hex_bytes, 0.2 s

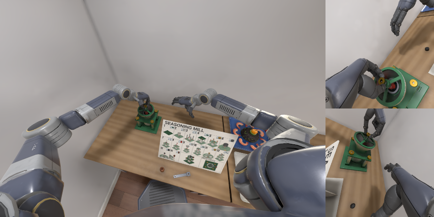R 133 594 444, 1 100 -1, -71 1 70, 96, tips 15 -36 106, 21 129 107, 4 131 108, -13 131 105, -31 125 83. L -123 583 478, 1 100 -1, -61 0 -79, 13, tips 15 -33 124, 23 -62 126, 7 -60 125, -10 -43 56, -22 -42 51. Base. Camera 817, 0 79 62, 100 0 0

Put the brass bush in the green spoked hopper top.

800800800800800800000800800800800800800800800800800800800800800800807800825801805551FF5800800800800800800800800800800800800800800800800800800
